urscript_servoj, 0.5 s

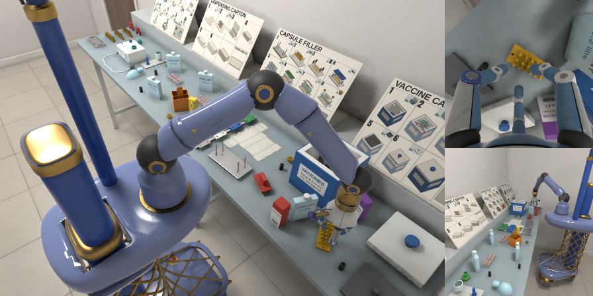R joints 29 51 -29 88 30 49 -100, 411 -396 71, 1 -1 -100, 86 51 0, 42, tips 0 -29 147, 25 14 147, -25 15 147. Torso joints 561. Base. Camera -159 -570 906, 44 57 -69, 79 -62 0
servoj([0.5080, 0.8862, -0.5073, 1.5335, 0.5252, 0.8489, -1.7388])
rq_move(180)
set_thumb([0.000, -0.029, 0.147])
set_index([0.025, 0.014, 0.147])
set_middle([-0.025, 0.015, 0.147])
set_torso([0.561])
set_base([0.000, 0.000, 0.0000])

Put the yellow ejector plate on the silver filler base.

servoj([0.5151, 0.9151, -0.4819, 1.5725, 0.5422, 0.7875, -1.7477])
set_index([0.025, 0.015, 0.147])
set_base([0.000, 0.000, -0.0002])
